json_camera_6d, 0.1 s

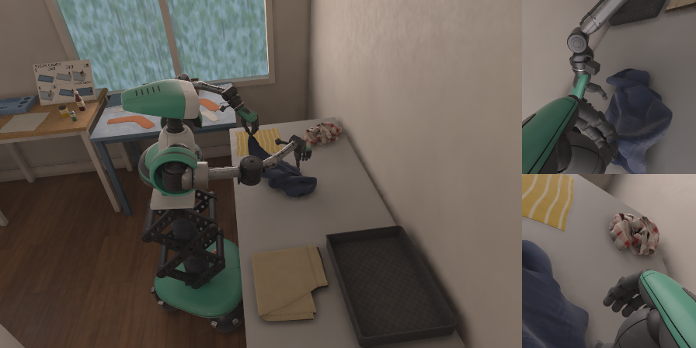R 202 -64 1828, 7 77 63, 33 -61 72, 45, tips 15 17 124, 21 77 125, 4 77 125, -12 77 122, -28 79 109. L -56 -205 1770, 6 78 63, -88 -25 40, 0, tips 16 -47 121, 22 -58 126, 5 -50 122, -12 -50 122, -28 -52 109. Base. Camera 1173, -6 -78 -62
{"right": {"position": [0.202, -0.064, 1.828], "rotation": [-0.941, -0.161, 0.296, 0.331, -0.614, 0.717], "gripper": 0.045, "thumb": [0.015, 0.017, 0.124], "index": [0.021, 0.077, 0.125], "middle": [0.004, 0.077, 0.125], "ring": [-0.012, 0.077, 0.122], "little": [-0.028, 0.079, 0.109]}, "left": {"position": [-0.056, -0.205, 1.770], "rotation": [-0.465, 0.579, -0.670, -0.883, -0.251, 0.396], "gripper": 0.000, "thumb": [0.016, -0.047, 0.121], "index": [0.022, -0.058, 0.126], "middle": [0.005, -0.050, 0.122], "ring": [-0.012, -0.050, 0.122], "little": [-0.028, -0.052, 0.109]}, "base": [0.000, 0.000, 0.000]}

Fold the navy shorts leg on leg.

{"right": {"position": [0.202, -0.061, 1.834], "rotation": [-0.944, -0.156, 0.290, 0.322, -0.615, 0.720], "gripper": 0.045, "thumb": [0.015, 0.017, 0.124], "index": [0.021, 0.077, 0.126], "middle": [0.004, 0.077, 0.125], "ring": [-0.012, 0.078, 0.122], "little": [-0.027, 0.079, 0.109]}, "left": {"position": [-0.056, -0.205, 1.770], "rotation": [-0.465, 0.579, -0.670, -0.883, -0.251, 0.397], "gripper": 0.000, "thumb": [0.019, -0.065, 0.112], "index": [0.020, -0.040, 0.118], "middle": [0.004, -0.049, 0.122], "ring": [-0.012, -0.050, 0.122], "little": [-0.028, -0.052, 0.109]}, "base": [0.000, 0.000, 0.000]}
